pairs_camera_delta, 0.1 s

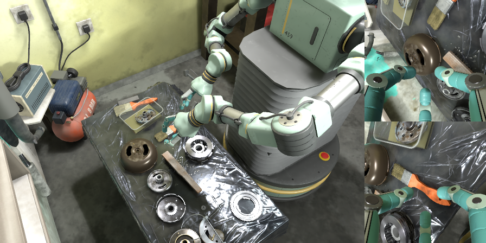R 22 -60 1274, -53 72 45, 72 9 69, 41, tips 0 -28 147, 25 14 146, -25 15 147. L -47 52 1094, -58 39 72, 80 11 59, 34, tips 0 25 147, 21 -12 147, -22 -13 146. Camera 1454, -3 -63 -78

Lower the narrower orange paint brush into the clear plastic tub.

R: position x=-10 y=+32 z=+15 rotation rx=+0.0 ry=-0.1 rz=+0.1 grip=+1 index index_x=+0 index_y=+1 index_z=+0 middle middle_x=+0 middle_y=+0 middle_z=+0 | L: position x=+0 y=+0 z=+0 thumb thumb_x=+0 thumb_y=+0 thumb_z=+0 index index_x=+0 index_y=+0 index_z=+0 middle middle_x=+0 middle_y=+0 middle_z=+0
